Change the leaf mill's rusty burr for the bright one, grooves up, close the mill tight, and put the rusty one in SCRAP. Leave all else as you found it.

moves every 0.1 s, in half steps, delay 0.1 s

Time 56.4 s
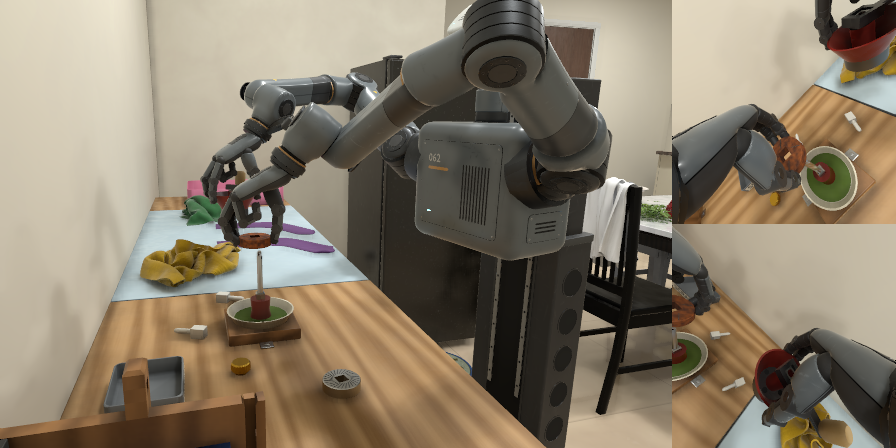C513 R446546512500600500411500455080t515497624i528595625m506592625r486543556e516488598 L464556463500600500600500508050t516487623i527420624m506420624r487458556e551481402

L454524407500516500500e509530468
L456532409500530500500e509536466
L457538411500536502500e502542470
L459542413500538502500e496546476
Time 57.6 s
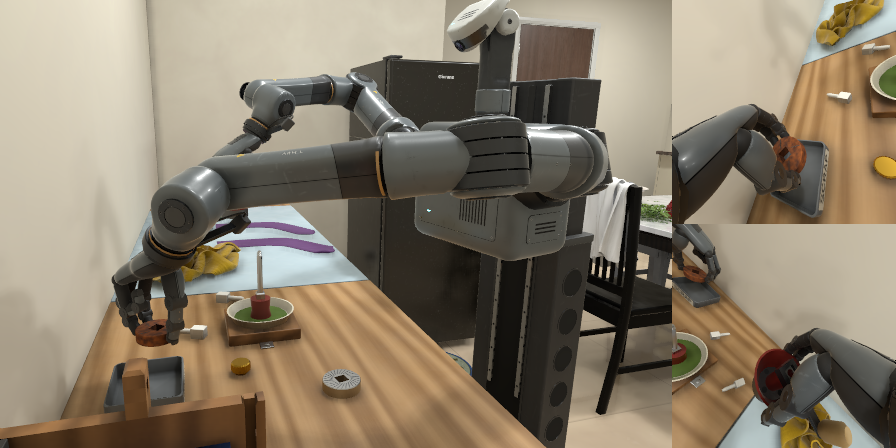C513 R446546511500600500411500455080t516497624i528595625m506592625r486543556e516488597 L437578410501600501583500445050t516487623i527420624m506420624r487458556e543516394

L498518494
L500502498
hold
hold
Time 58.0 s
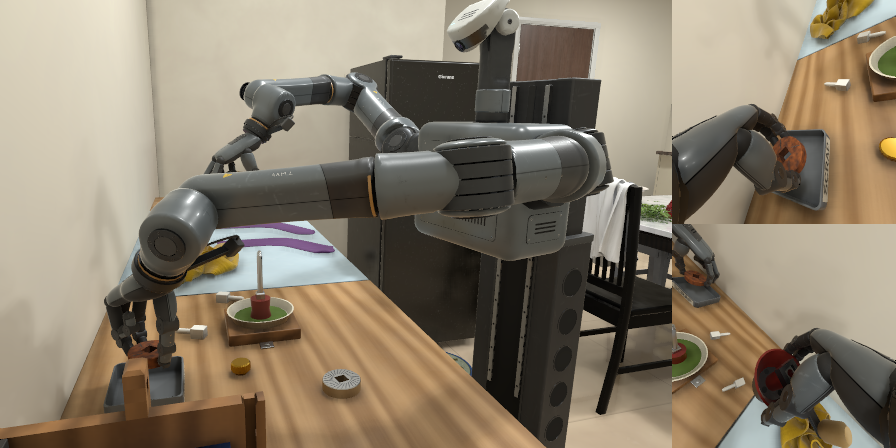C513 R446546512500600500411500455080t516497624i528595625m506592625r486543556e516488598 L436584408500600500582500442050t516487623i527420624m506420624r487458556e542521396

hold
L502496500500502500500
L500506498
L498524494
L498540494e490520512
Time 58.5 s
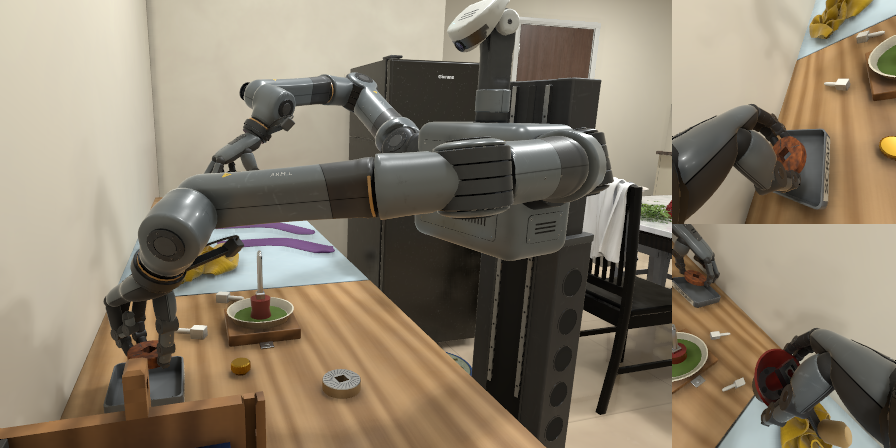C513 R446546512500600500411500455080t516497624i528595625m506592625r486543556e516488597 L436584407500600500581500442050t516487623i527420624m506420624r487458556e541521396

L500548494e490522512
L500544496e490524512
L502536500e494524508
L502526502e496514506
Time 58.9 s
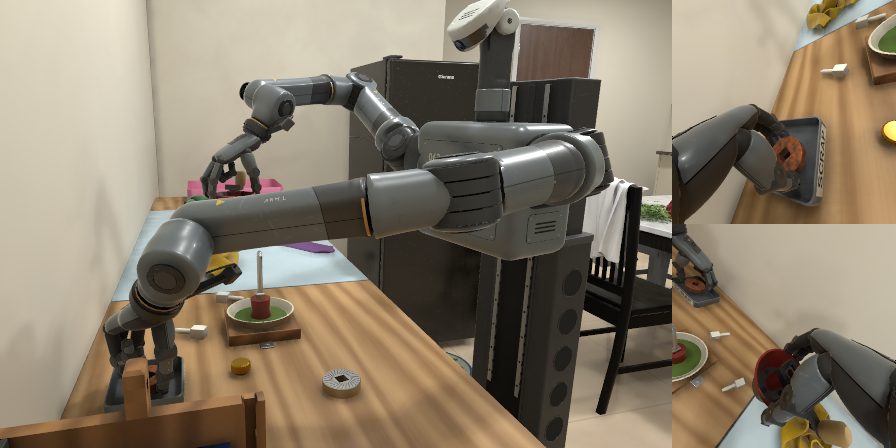C513 R446546512500600500411500455080t516497624i528595625m506592625r486543556e516488597 L435594406500600500581500442050t516487623i527420624m506420624r487458556e539526399

L502520500
L502514500
hold
hold
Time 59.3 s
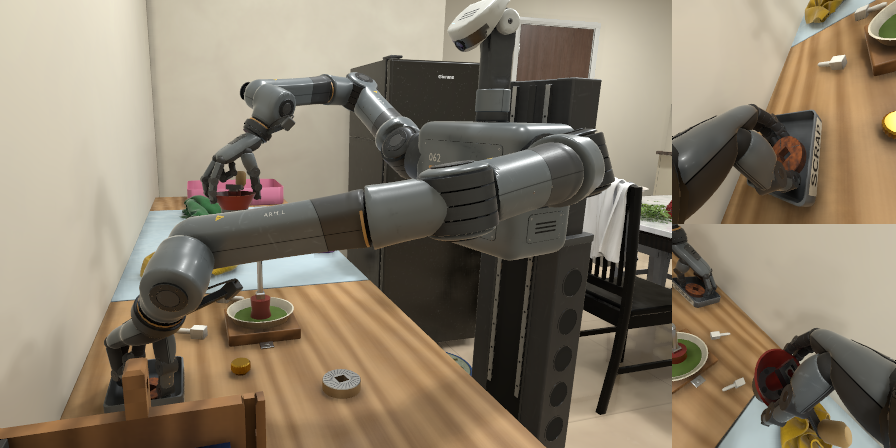C513 R447545512500600500411500455080t516497624i528595625m506592625r486543556e516488597 L435598406500600499581500442050t516487623i527420624m506420624r487458556e538529400

hold
R500496500 Lt502482498i499509499m500508499
Lt499500500i500500501m500501500
Lt500501500i500499500m500499500
L502504500t500501500i500499500m500498500
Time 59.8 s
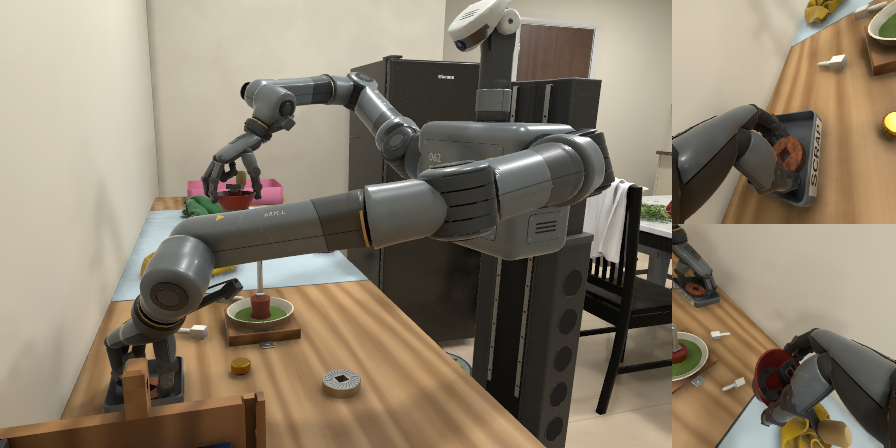C513 R447545512500600500411500455080t517497624i528595625m506592625r486543556e516488597 L435598406500600499581500442051t516488624i527419625m506420625r487458556e538529400

L502486498t500501500i500498500m500498500
L502462498t500502500i500497500m500497500
L502436500t500503500i500496500m500497500
L506424502500498500500t501503500i500498500m500499500r500501502
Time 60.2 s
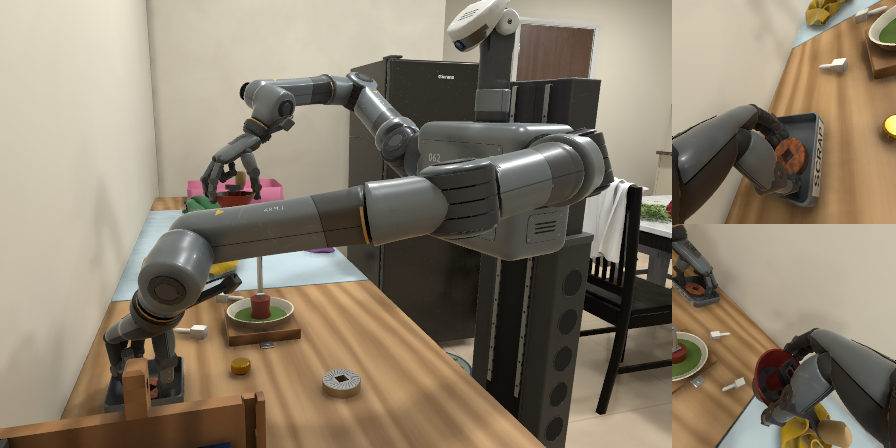C513 R446546512500600500411500455080t517497624i528595625m506592625r486543556e516488598 L435595406500600500581500442056t516490623i527417625m506417625r487458556e539527399

L528428502500488500500t501501500i500501500r500501505e539442457
L554440505500478500500t501502500i500499500m500498500r500501507e565424439
Ri499479501m499486499 L580462509500470500500t500507500i501493500m500492500e583418437
L596484512500464500500r500501505e589418449
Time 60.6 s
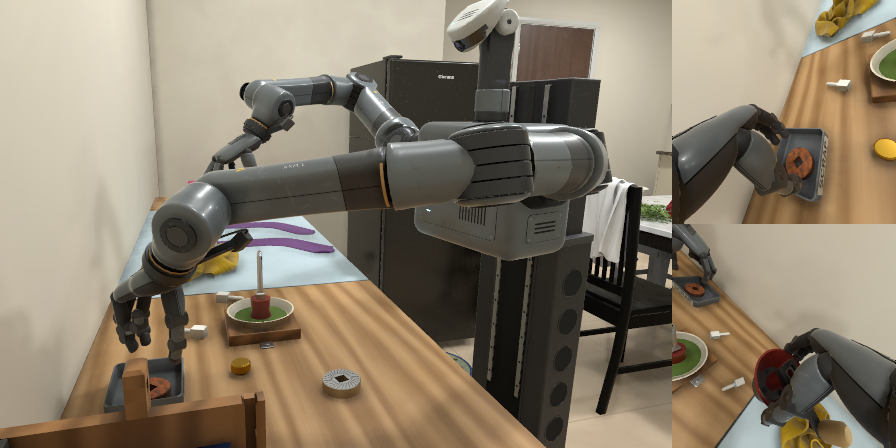C513 R446546512500600500411500455080t517497624i528595625m506592625r486543556e516488598 L441581407500600499586500449060t516492623i527416625m506416625r487459561e547515390

L608498516500460500500e589420463
L612500518502460500500
L614502522502460498500r500500501
L612504520502458498500t501500500
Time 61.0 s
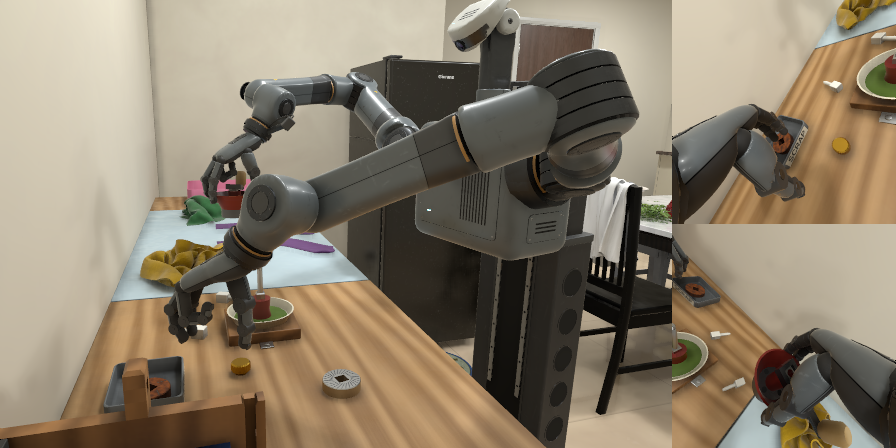C513 R446545512500600500411500455080t517497624i528595625m506591625r486543556e516488597 L463579409499600499597500475074t516499624i528408625m506408625r487460566e567498381

L612502516502456500500
L610500516500458500500
L602502516500458500500
L592508514500460498500e554500495
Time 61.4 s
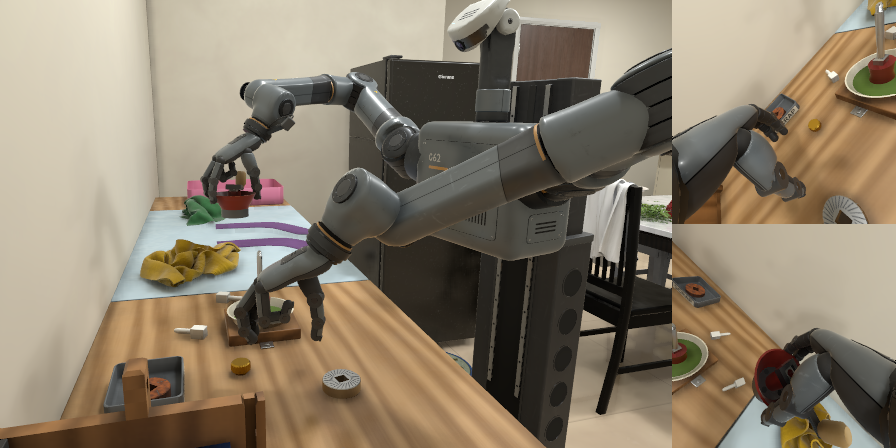C513 R446545512500600500411500455080t517497624i528595625m506591625r486543556e516488597 L487579413499600500600501506074t517499624i528408625m506408625r487460566e587499375

L574522509500468498500e528482504
L548544505500482498500e502488504
L528558502
L512556500
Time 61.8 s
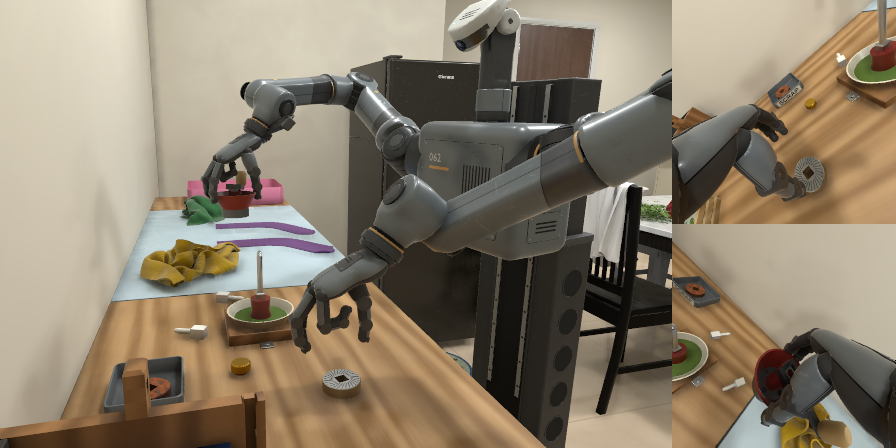C513 R447545512500600500411500455080t517497624i528595625m506591625r486543556e516488597 L502582416499600500596501528074t517499624i528408625m506408625r487460566e594498375

L502540500
L500520500
hold
hold
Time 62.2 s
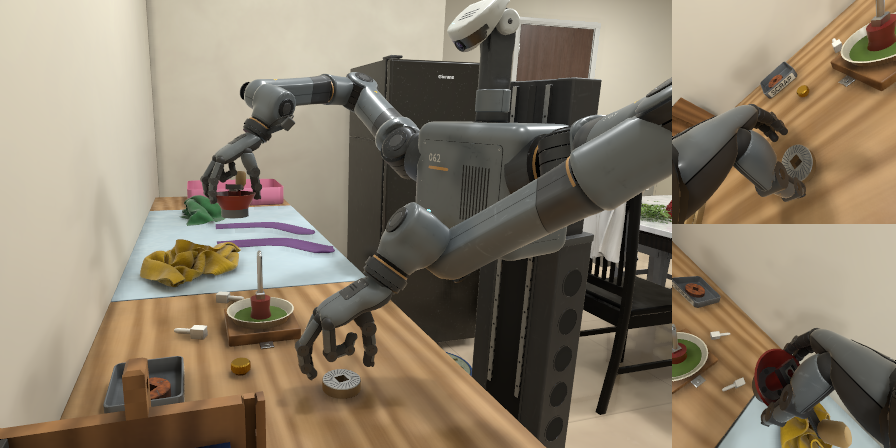C513 R446545512500600500411500455080t517497624i528595625m506591625r486543556e516488597 L504592416500600500596500529074t517499624i528408625m506408625r487460566e591502374

hold
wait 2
L502498500
L502498498
hold
